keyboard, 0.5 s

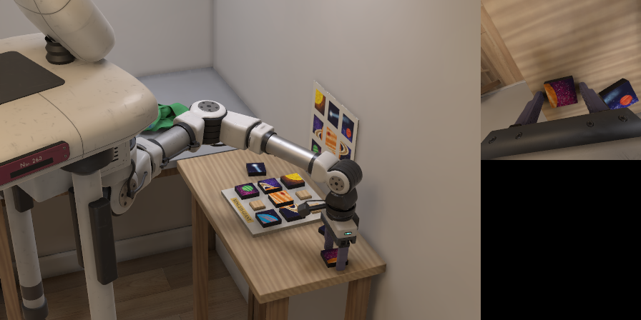R 247 1111 1425, -1 100 1, -25 -1 97, 69. Camera 1126, 1 51 86, 100 -2 0

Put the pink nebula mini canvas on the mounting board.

> x24
